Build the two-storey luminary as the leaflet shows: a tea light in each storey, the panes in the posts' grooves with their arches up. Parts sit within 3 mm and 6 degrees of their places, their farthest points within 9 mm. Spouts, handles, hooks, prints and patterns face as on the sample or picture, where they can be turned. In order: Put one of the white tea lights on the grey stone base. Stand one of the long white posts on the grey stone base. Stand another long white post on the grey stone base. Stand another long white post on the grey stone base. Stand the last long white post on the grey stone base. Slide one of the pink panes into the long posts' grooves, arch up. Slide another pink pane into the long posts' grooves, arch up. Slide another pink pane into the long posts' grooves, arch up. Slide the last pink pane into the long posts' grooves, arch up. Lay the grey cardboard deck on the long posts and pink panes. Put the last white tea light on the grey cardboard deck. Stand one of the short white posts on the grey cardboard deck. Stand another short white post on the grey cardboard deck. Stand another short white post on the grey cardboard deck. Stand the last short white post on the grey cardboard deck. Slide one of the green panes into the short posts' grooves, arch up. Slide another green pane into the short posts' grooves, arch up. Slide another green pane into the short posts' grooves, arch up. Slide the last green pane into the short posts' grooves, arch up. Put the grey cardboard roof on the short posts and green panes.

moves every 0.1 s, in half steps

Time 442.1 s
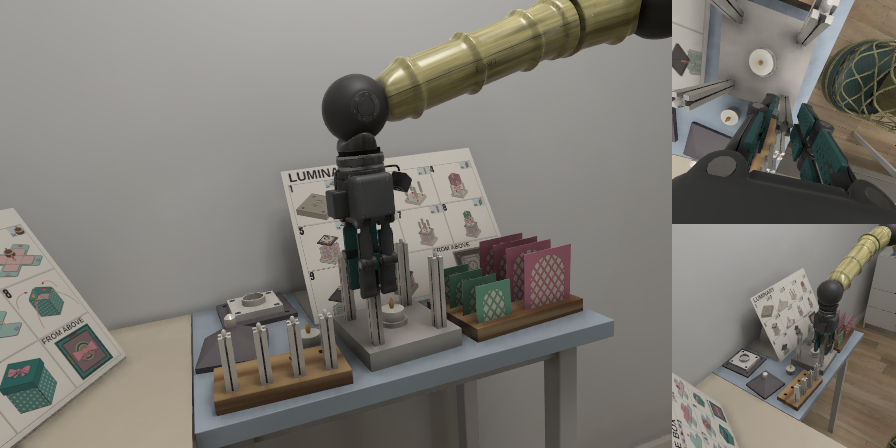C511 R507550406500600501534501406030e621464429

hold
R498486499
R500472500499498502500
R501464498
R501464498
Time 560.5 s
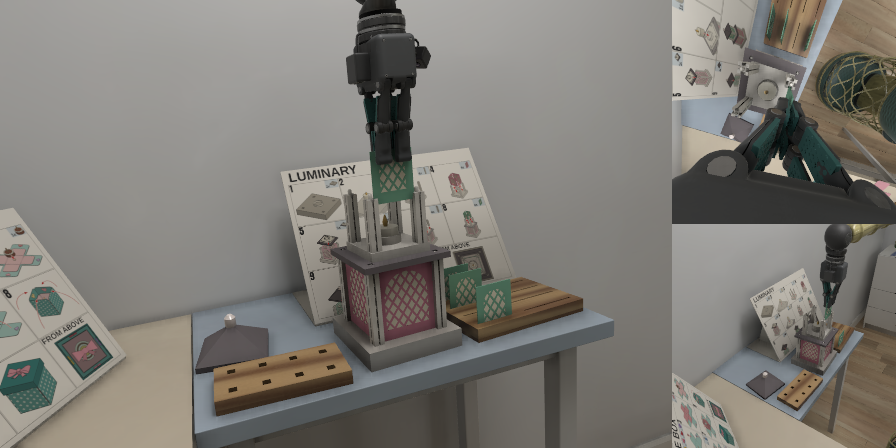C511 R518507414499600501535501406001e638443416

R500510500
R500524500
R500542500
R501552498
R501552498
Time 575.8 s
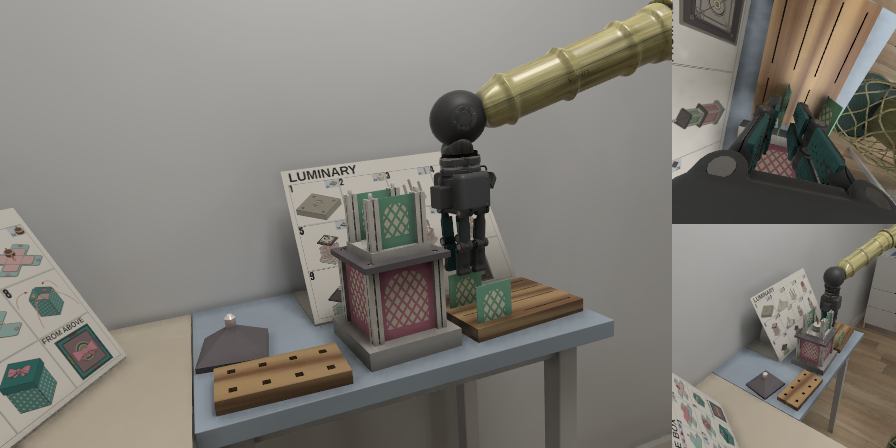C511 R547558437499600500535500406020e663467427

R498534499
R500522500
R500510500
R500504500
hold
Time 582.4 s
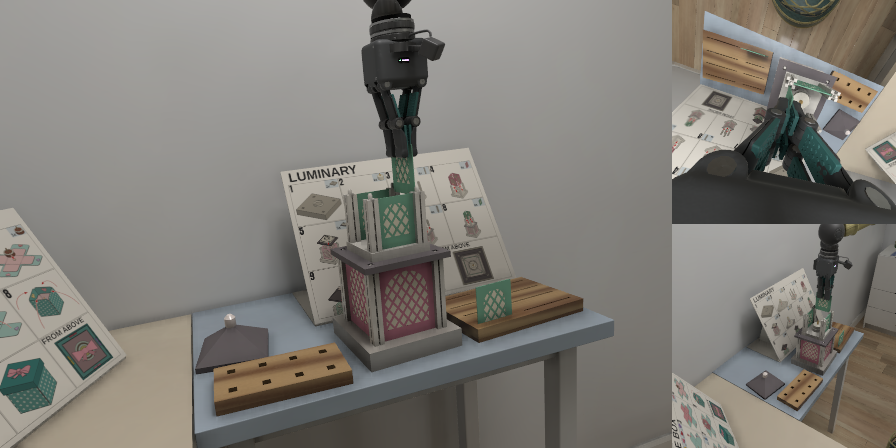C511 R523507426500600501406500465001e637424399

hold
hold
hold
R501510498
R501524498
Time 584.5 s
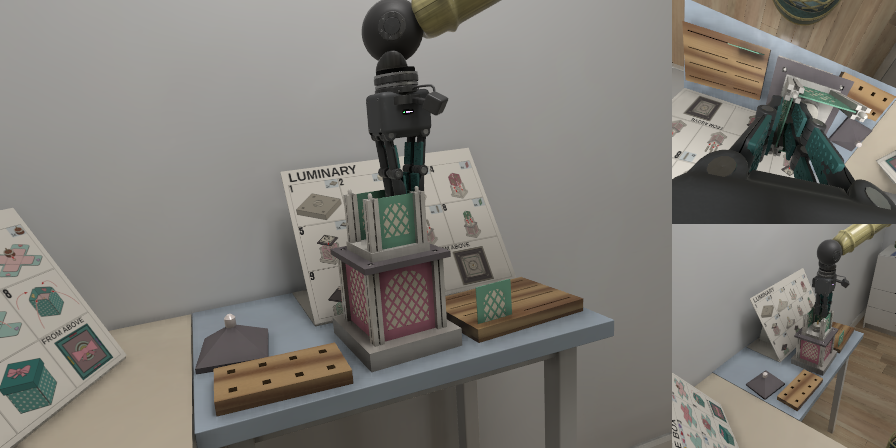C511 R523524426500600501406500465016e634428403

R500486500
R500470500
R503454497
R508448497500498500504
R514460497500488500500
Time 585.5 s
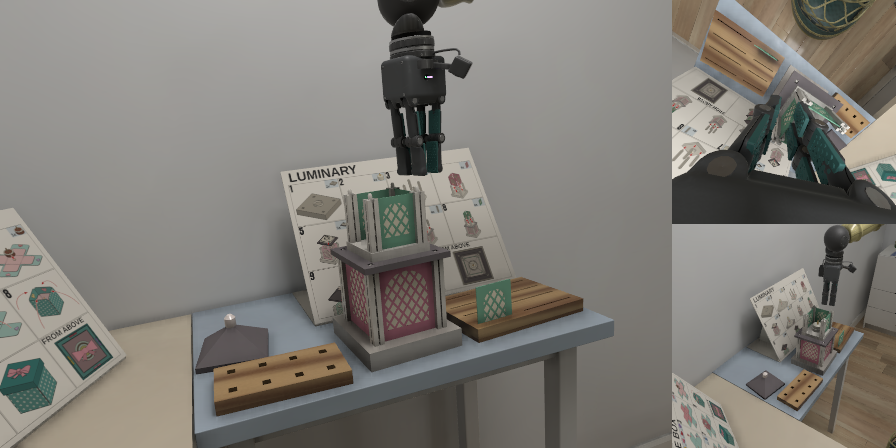C511 R530513424499600500422500438020e645430404

R522506494500462500500
R522506494500462500500
R523506496500462500500
R523504496501462498500
R521504496501462498500
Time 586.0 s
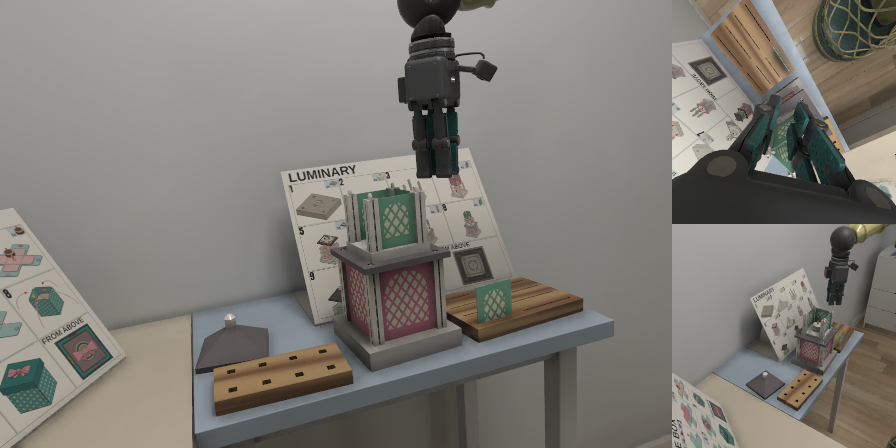C511 R537515423499600501450500414020e653435408

R521506496498464499500
R524506495498464499500
R524506495500462500500
R522506494500462500500
R519506495500462500500
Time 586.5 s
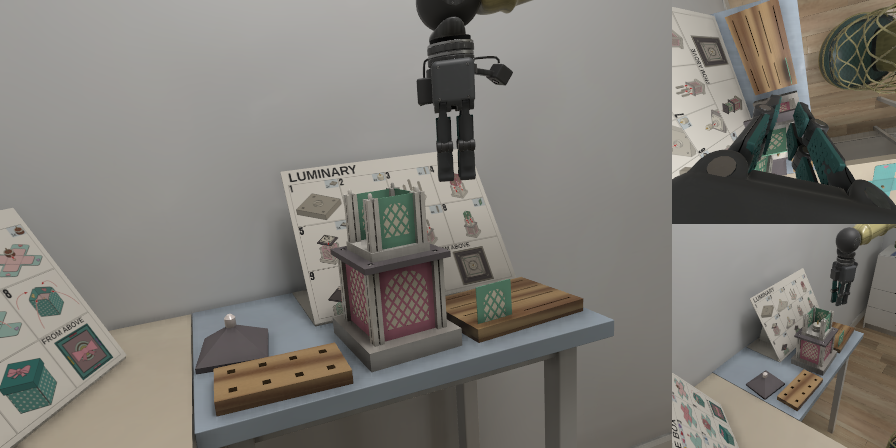C511 R543516422499600501484500401020e661441411

R521508496498462499500
R521510496498462499500
R519512495500462500500
R518512494501462498500
R517514496501464498500
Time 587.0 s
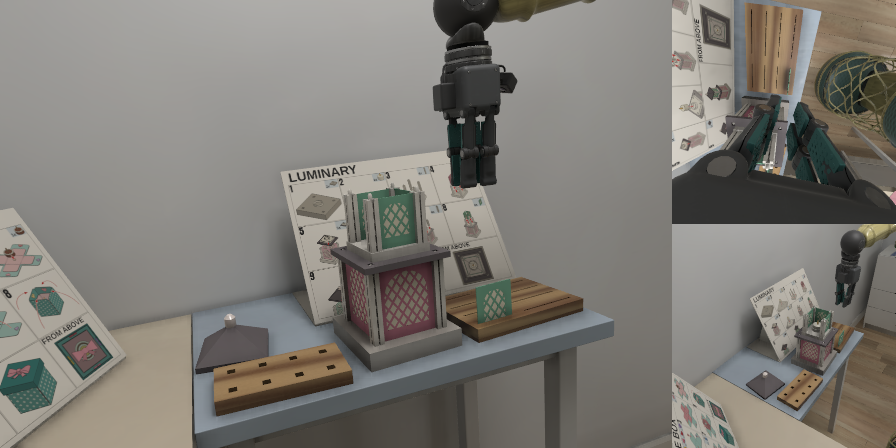C511 R548519421500600500521500402020e667448414

R517518496500468500500
R519532495500480500500
R521550496
R514574497
R505594498
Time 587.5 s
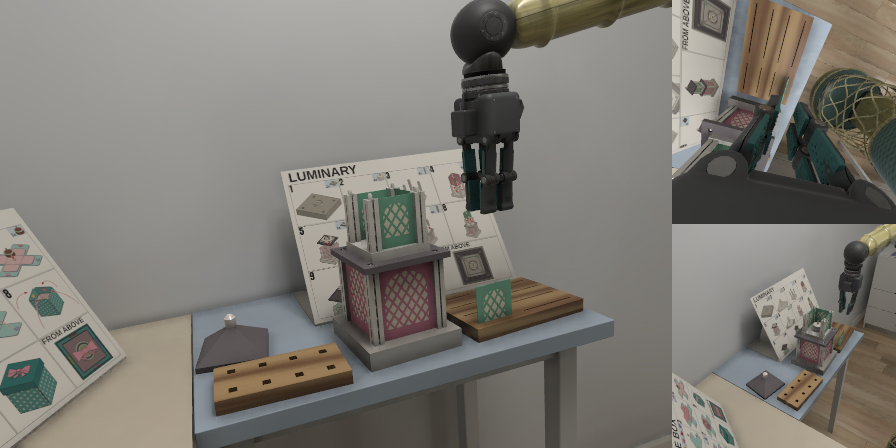C511 R553531420500600501536501407020e671454417

R501600498
R500590500
R500564500e492532520
R501540498e497524514
R501516498e500508504
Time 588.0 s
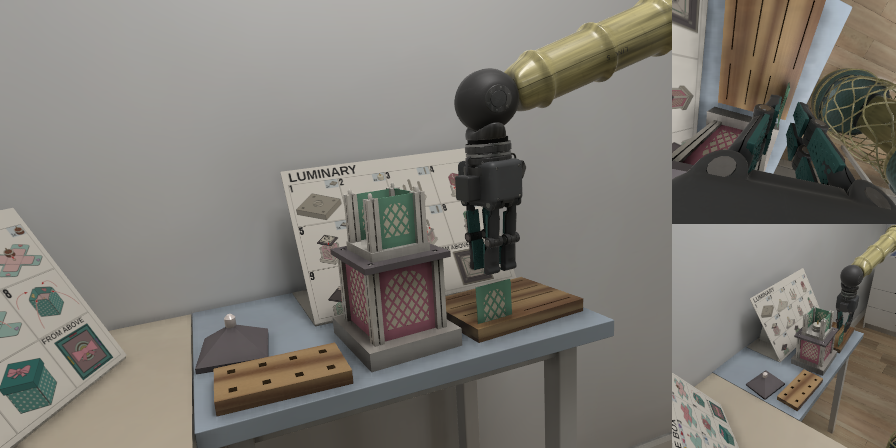C511 R554552420500600500535500406020e669462422

hold
R498498499
hold
hold
hold
hold
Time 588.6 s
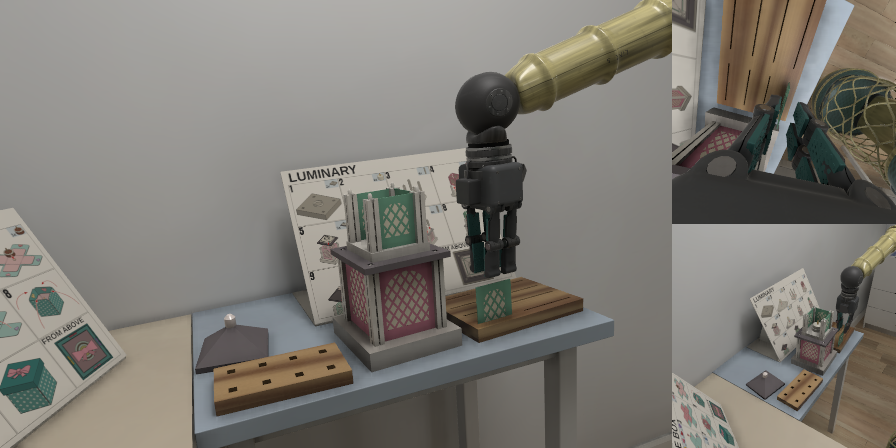C511 R554553420500600500535500406020e669462423

R500508500
R500520500
R500532500
R502540501
R502534501
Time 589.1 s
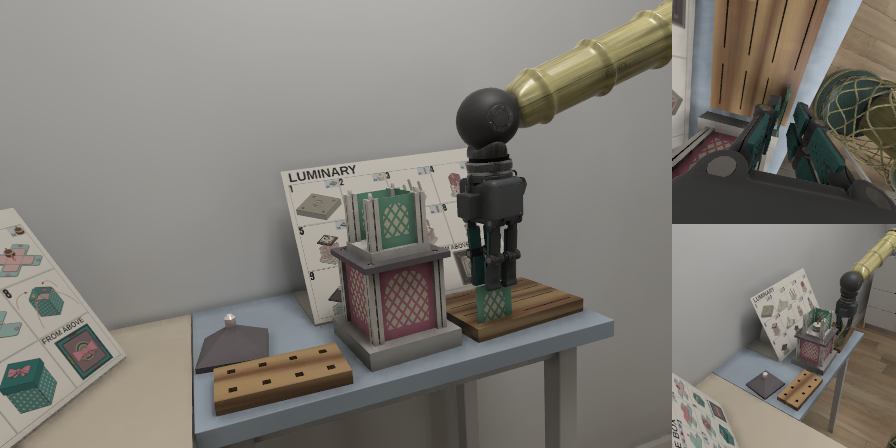C511 R554559420500600500535500406020e668465424

R500522500
R498510499499498502500
R498504499
R500500500500500500500
hold
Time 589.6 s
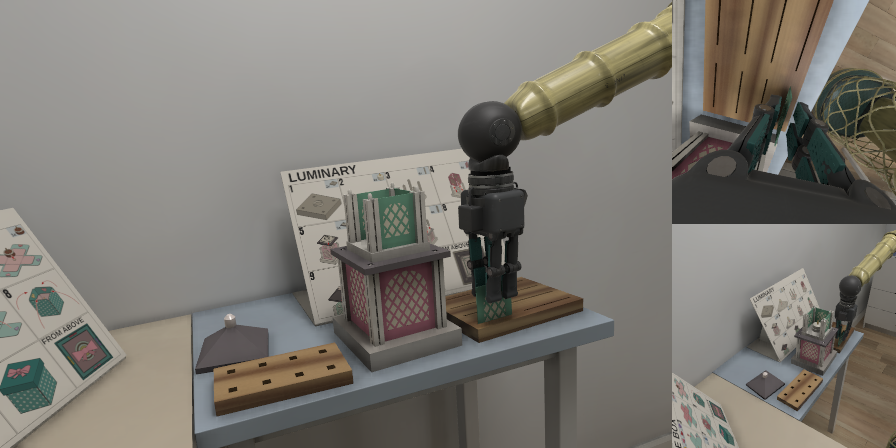C511 R554563420499600500536500407020e667466425

R500498500500500500480
R500500500
hold
hold
hold
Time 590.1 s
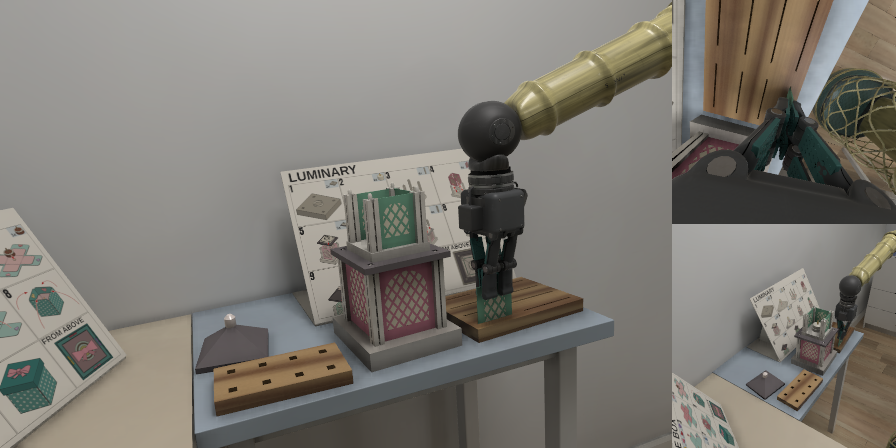C511 R554562420499600500536500407001e667466425

hold
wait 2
R498490499
R499480497
R499474497
R501470498
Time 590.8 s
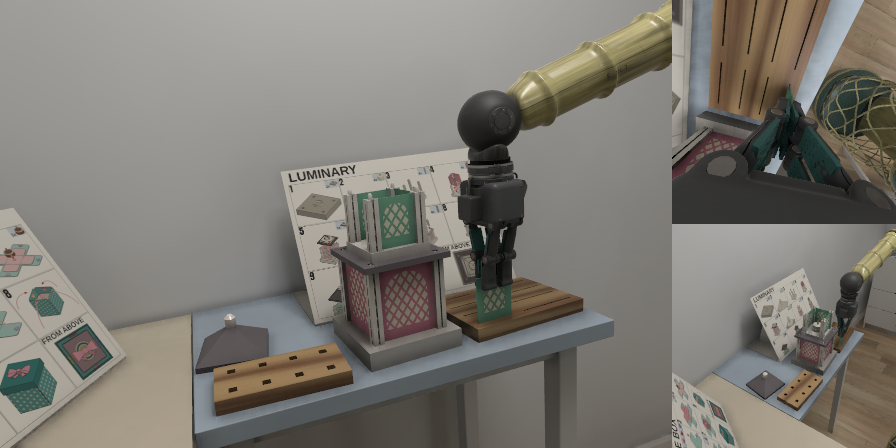C511 R554558420499600500536500407001e668465424

R500458500
R500438500
R498414499
R498398499
R500392500
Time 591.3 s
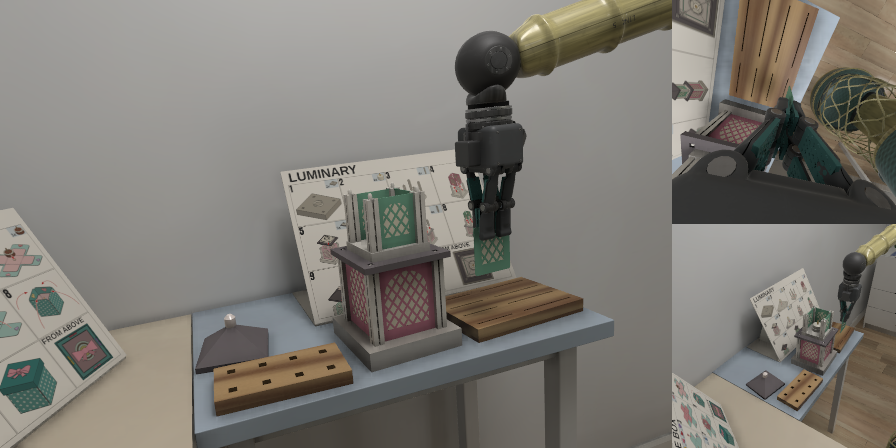C511 R554536420499600500536501407001e671457419

R500390500
R498390499e505468476
R496392500
R490404503
R483418499499502497500
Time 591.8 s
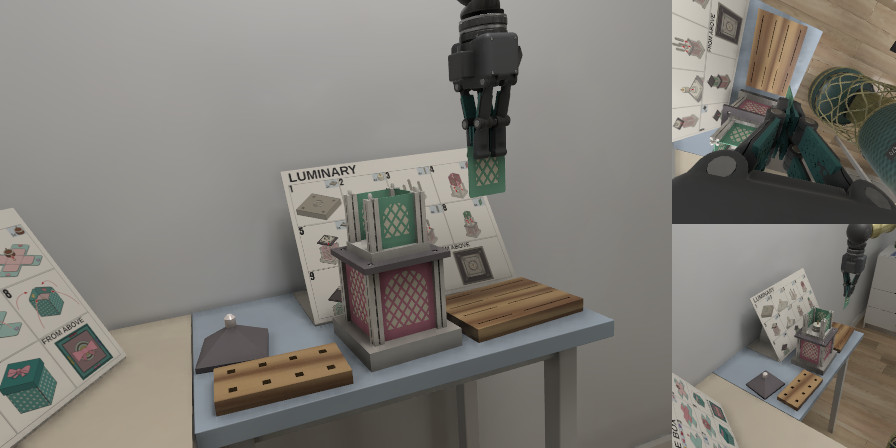C511 R553507420499600500536500407001e673448412

R475444498501512498500
R468466500500524500500
R468482500500532500500
R465488501500536500500
R461492499500538500500
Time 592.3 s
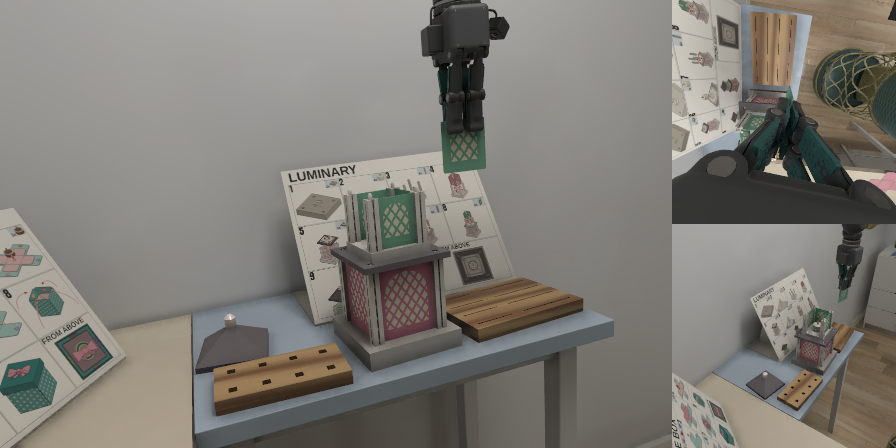C511 R544500420500600499510499401001e664440409

R461494499502538501500
R462498497502538501500
R464498498500538500500
R461498499500538500500
R461498499502538501500
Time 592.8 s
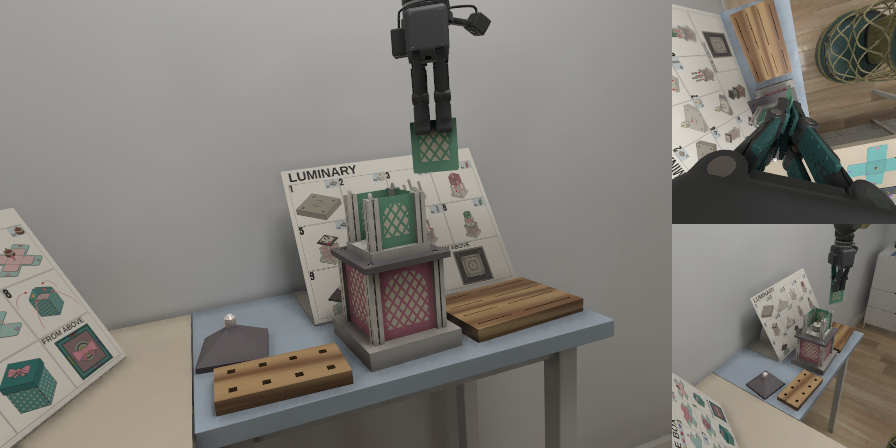C511 R533499420500600500473500404001e653433405

R461496499502538501500
R462498497500538500500
R461500499500538500500
R461498499502538501500
R464496498502536501500
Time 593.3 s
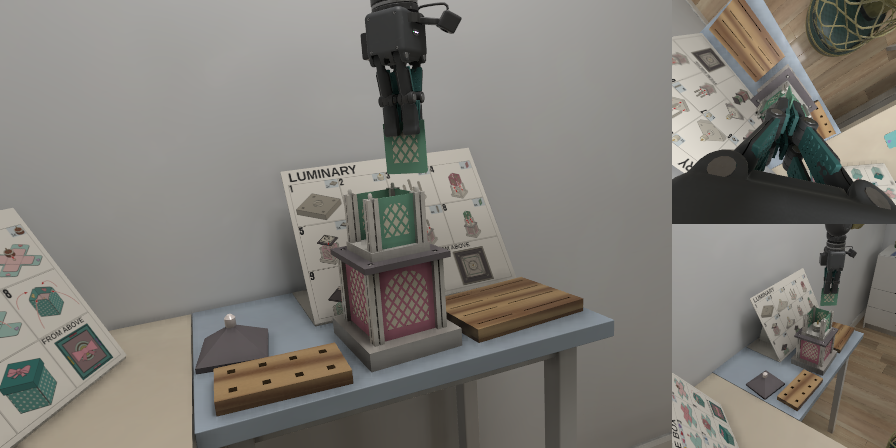C511 R523498419500600500440500420001e641426401

R464496498501536503500
R463498500499538502500
R461498499500538500500
R460498499500538500500
R461498499502538501500
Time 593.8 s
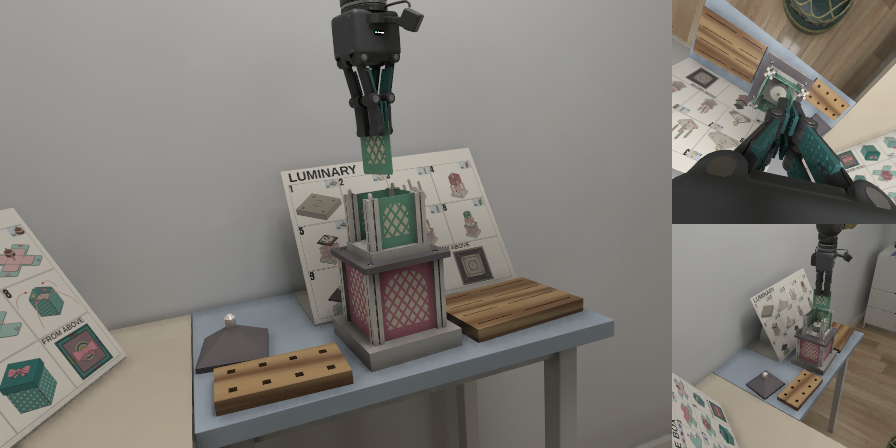C511 R512498419500600500415500447001e629422396

R464502498502538501500
R466504499500534500500
R475514498500522500500
R487520499
R496514498
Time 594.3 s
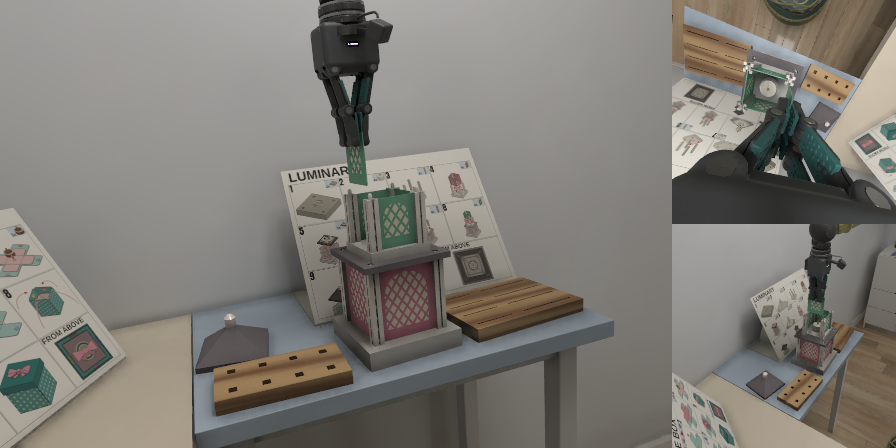C511 R506501419500600501406500465001e620420393

R500504500
hold
hold
hold
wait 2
R500506500
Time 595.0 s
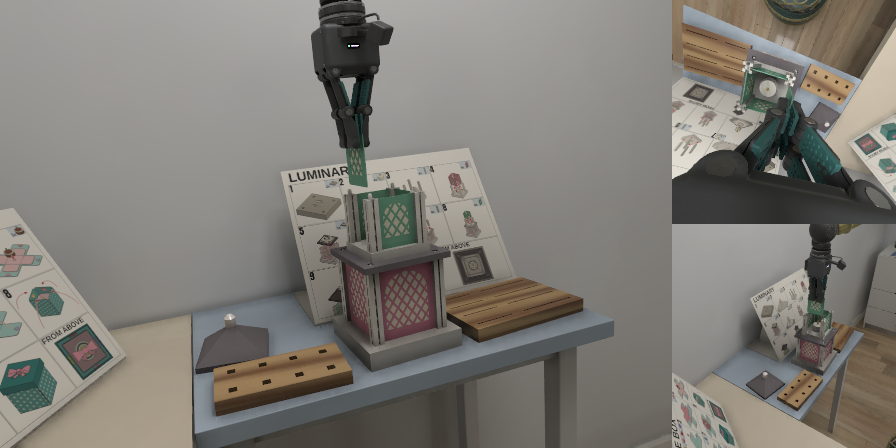C511 R506501419500600501406500465001e620420393

R500514500
R500516500
R501516498
R501516498
R500514500
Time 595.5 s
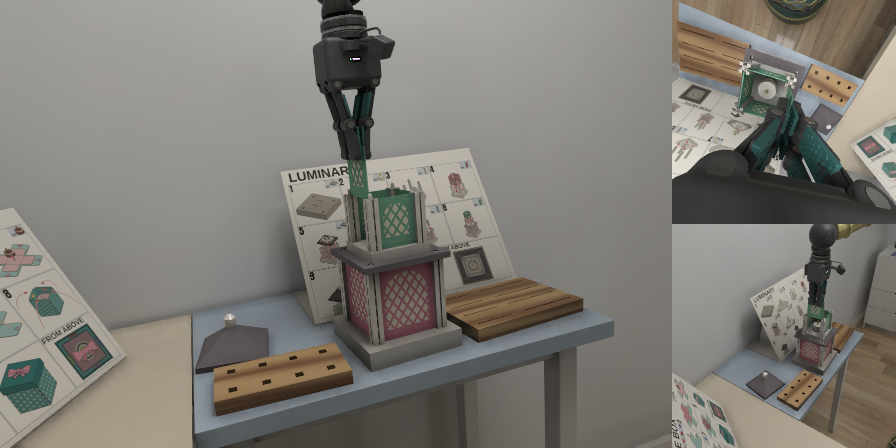C511 R506506419500600501406500465001e620421394

R500512500
R500508500
R500504500
hold
hold
hold
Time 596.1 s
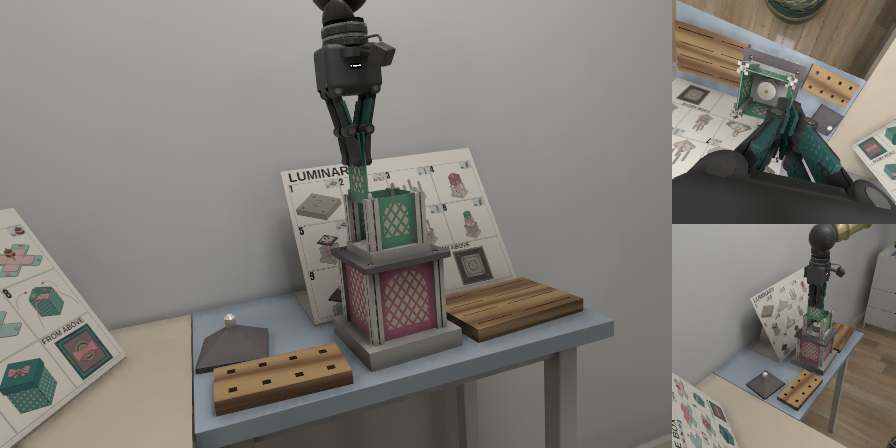C511 R506508419500600501406500465001e620421395

R501510498
R501522498
R498540499
R498554499
R498554499
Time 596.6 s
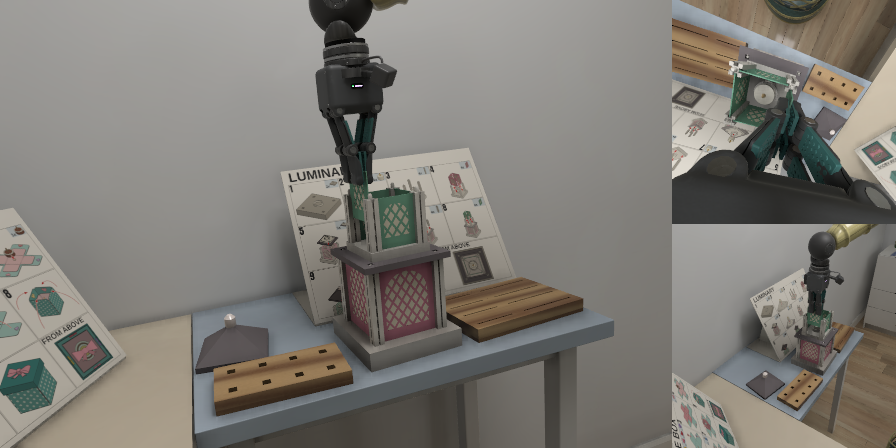C511 R506516419500600501406500465001e618423397

R500544500
R501532498
R501522498
R500512500
hold
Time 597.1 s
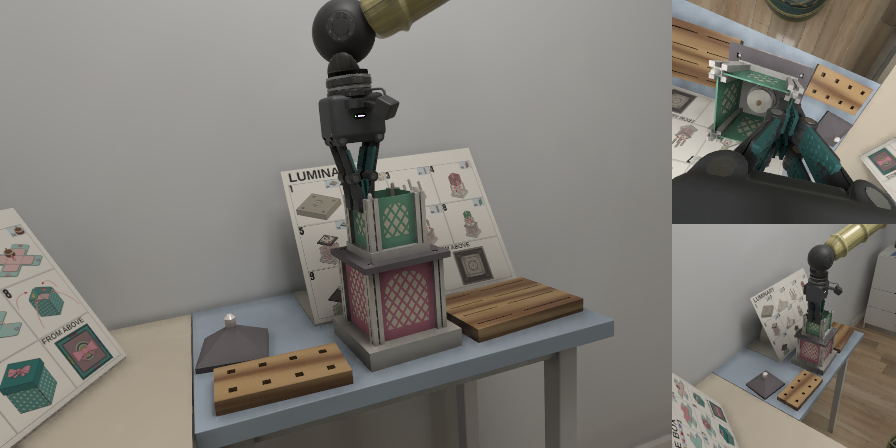C511 R506524419500600501406500465001e617425399

hold
R500502500500500500510
hold
hold
hold
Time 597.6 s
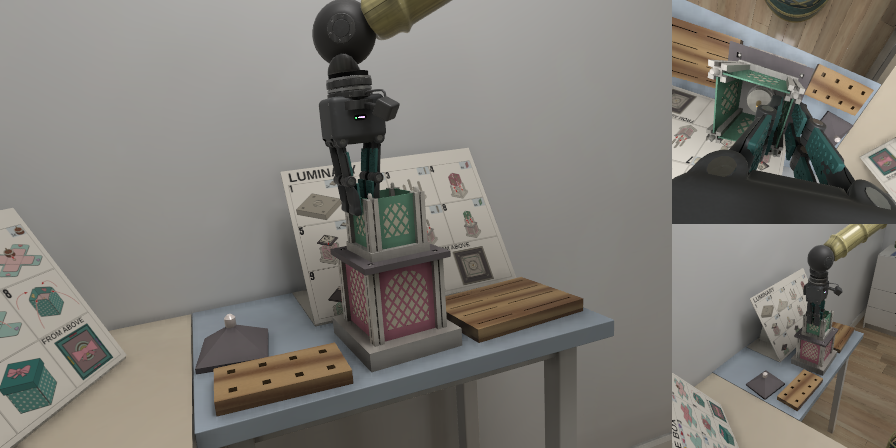C511 R506524419500600501406500465016e617426399

R500498500
hold
hold
hold
R500486500
R498470499
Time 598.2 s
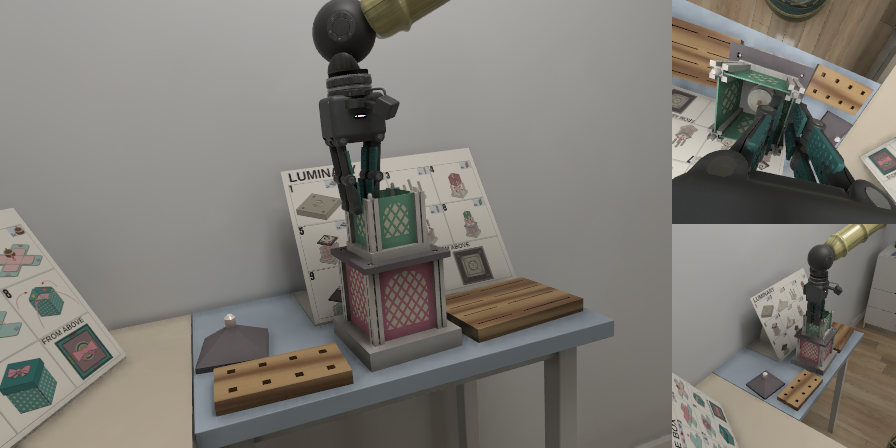C511 R506523419500600501406500465016e617425399

R498448499
R494436500500500500520
R476452501
R455482503500504500500e456500491
R430516506500508500500
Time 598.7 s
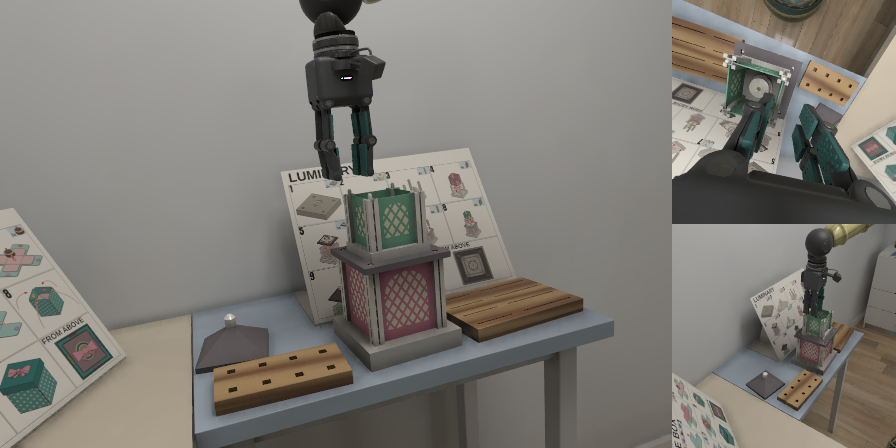C511 R501511420499600501406500466036e614423396

R415538506500510500500
R406550509500510500500
R403554510500512500500
R404552508500512500500
R403552506502512501500
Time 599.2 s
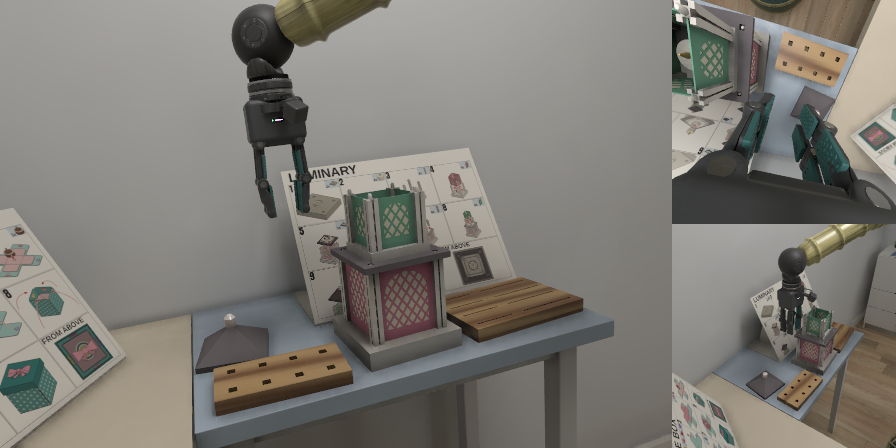C511 R476524422501600500403501476036e588434397

R402552507501512503500e411566516
R404556508501510503500e419578523
R418570510501510503500e430588528
R435582506502508501500e442582521
R461586501
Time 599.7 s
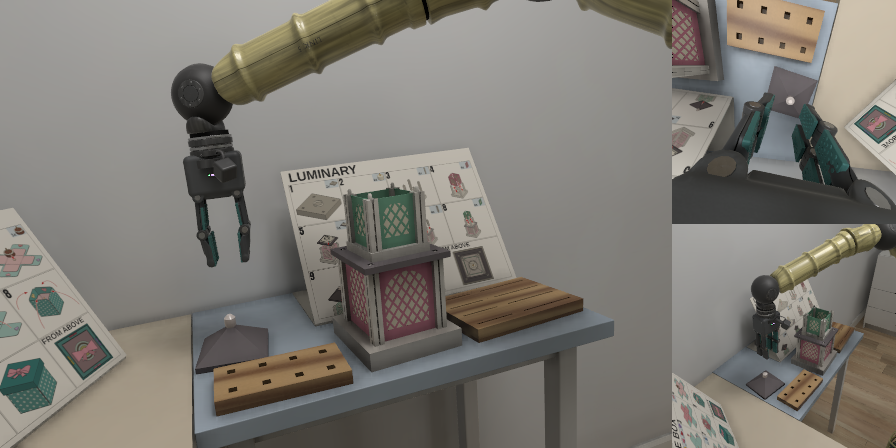C511 R452541424501600500401501486036e566455402

R483584499
R497564501
R502540501
R500516500
hold
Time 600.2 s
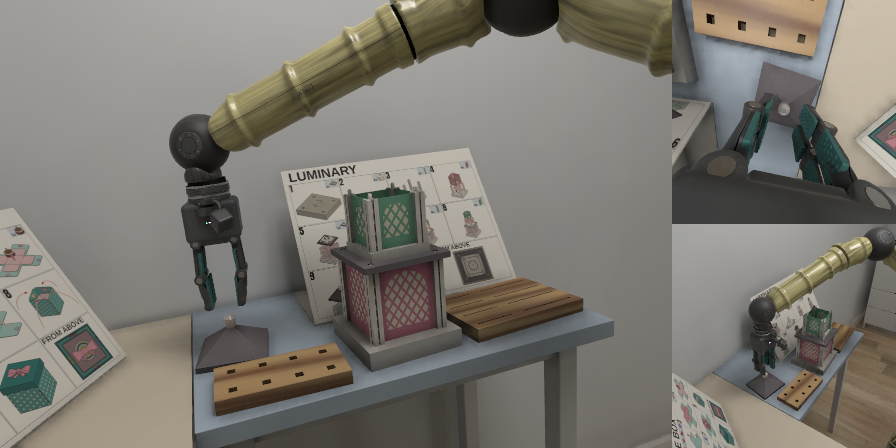C511 R450556424500600500401500486036e562462405

R500500500
hold
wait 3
R500508500
R500520500
R500534500
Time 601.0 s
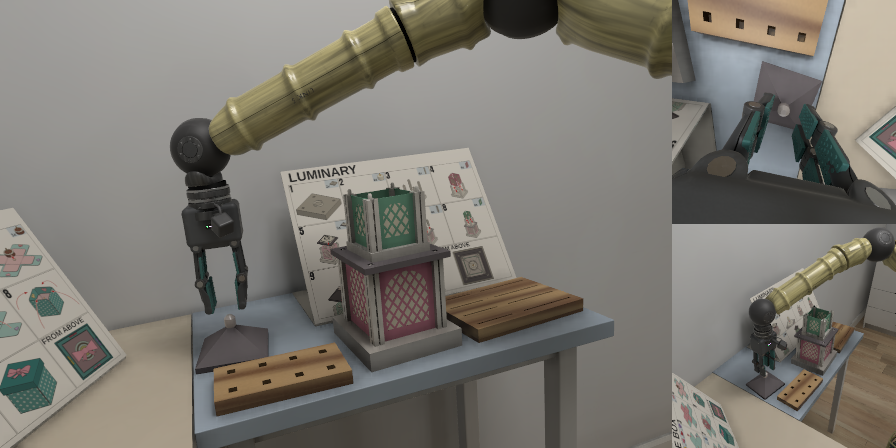C511 R450558424500600500401500486036e562463405

R502540501
R502534501
R500522500
R499512497
hold
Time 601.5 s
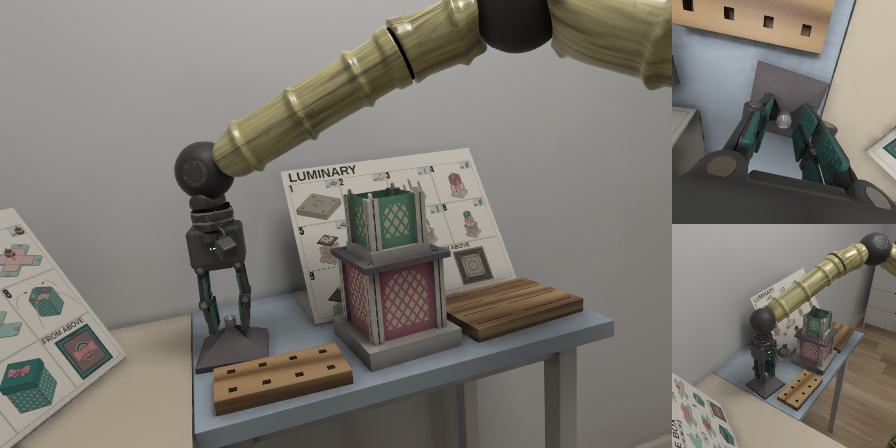C511 R450566425500600500401500486036e561467406

R500500500
R502498501500500500472
hold
R500500500
hold
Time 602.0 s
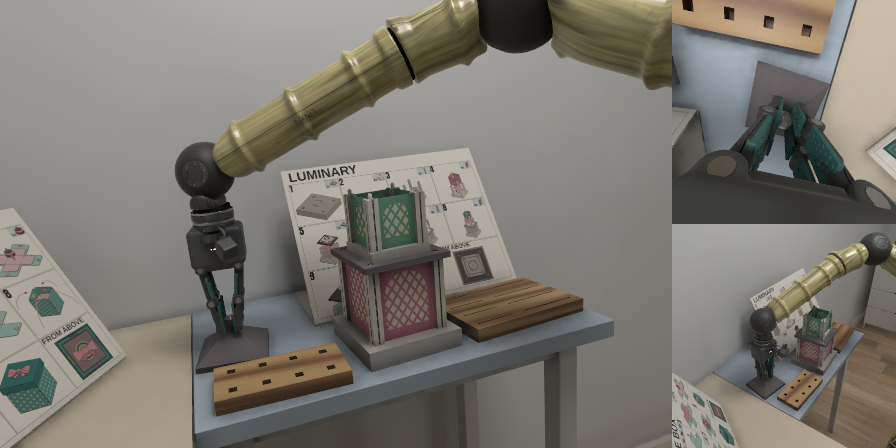C511 R450566425500600500401500486014e561467406

hold
hold
R500486500
R500468500
R500440500
R501416498e513460484
